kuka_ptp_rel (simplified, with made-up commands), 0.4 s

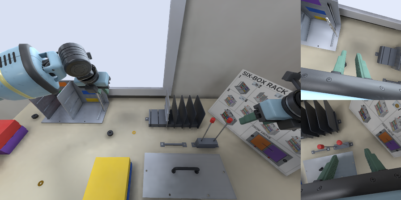R joints 70 77 -36 137 78 -94 53, 389 -345 269, 36 0 -93, 0 -100 0, 66. L joints 107 44 -84 105 69 -83 60, 566 211 250, 43 0 -90, -2 -100 -1, 24. Torso joints 469. Base. Head 0 44. Camera 154 0 592, 72 0 -69, 0 -100 0

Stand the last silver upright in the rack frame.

R: PTP_REL {A1 0.04, A2 -0.03, A3 0.02, A4 0.01, A5 0.01, A6 -0.06, A7 0.02}
L: PTP_REL {A1 0.83, A2 -12.00, A3 -0.60, A4 -1.02, A5 -1.29, A6 -3.85, A7 10.45}
